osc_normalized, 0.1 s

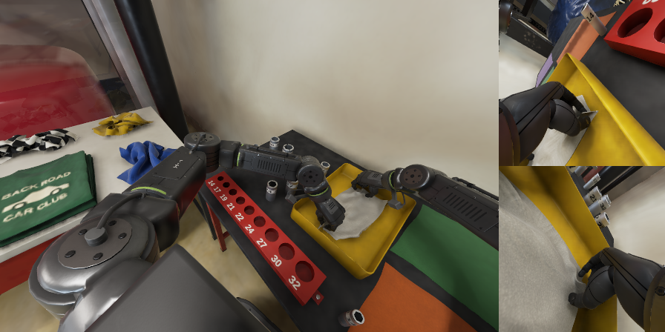R 669 -58 17, 25 -7 -96, 27 96 0, 20, tips 11 14 104, 13 57 104, 6 36 61, -8 34 54, -18 33 49. L 460 5 15, 17 -6 -98, 26 96 -1, 0, tips 13 -32 102, 14 -46 103, 6 -37 54, -8 -34 49, -18 -34 44. Base. Head 36 44. Camera 120 49 509, 58 43 -69, 59 -81 0

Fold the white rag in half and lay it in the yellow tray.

[-0.004, -0.006, 0.002, 0.000, 0.000, 0.000, 0.94, 0.000, 0.000, 0.000, 0.000, 0.000, 0.000, -0.001, 0.000, -0.010, 0.000, 0.001, -0.008, 0.000, 0.000, 0.000, 0.000, 0.000, 0.000, 0.000, 0.000, 0.000, 1.00, 0.000, 0.013, 0.009, -0.003, -0.014, 0.010, 0.000, 0.000, 0.000, 0.000, 0.000, 0.000, 0.000, 0.000, 0.000, 0.000, 0.000, 0.000, 0.000, 0.000]
